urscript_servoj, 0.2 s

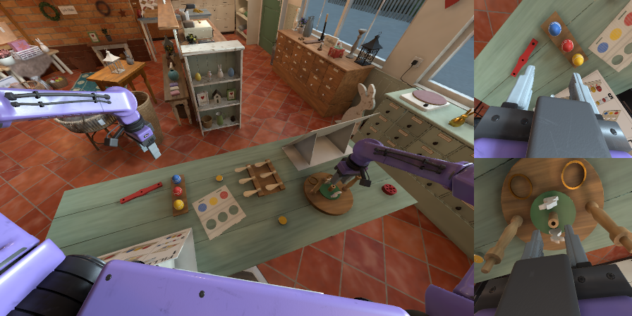R joints 111 50 37 81 -49 -68 22, 548 -398 908, 0 0 -100, 25 -97 0, 36. L joints 157 43 4 103 -28 -72 8, 480 393 1069, 0 0 -100, -43 -90 0, 56. Torso joints 821. Base. Camera 125 10 1531, 62 8 -78, 13 -99 0
servoj([1.9406, 0.8749, 0.6400, 1.4055, -0.8563, -1.1802, 0.3780]) # right
rq_move(158) # right
servoj([2.7410, 0.7460, 0.0719, 1.7922, -0.4898, -1.2563, 0.1325]) # left
rq_move(103) # left
set_torso([0.821])
set_base([0.000, 0.000, 0.0000])

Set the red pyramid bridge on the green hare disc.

servoj([1.9405, 0.8742, 0.6397, 1.4056, -0.8570, -1.1798, 0.3788]) # right
servoj([2.7019, 0.8617, 0.0031, 1.7934, -0.6382, -1.1726, -0.0368]) # left
set_base([0.000, 0.000, -0.0004])
